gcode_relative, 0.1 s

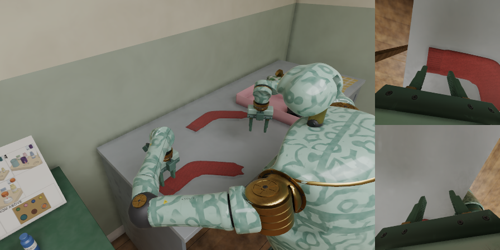R 423 -285 106, 0 -1 -100, -86 -51 1, 57. L 537 202 64, -1 0 -100, 1 -100 0, 50. Base. Camera -35 614 789, 60 -57 -56, -71 -70 -5

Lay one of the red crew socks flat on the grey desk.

T1 G91 G1 X-1.9 Y21.5 Z-4.0 A0.1 B-0.4 C0.3 S52.9
T2 G91 G1 X-0.1 Y0.0 Z-1.0
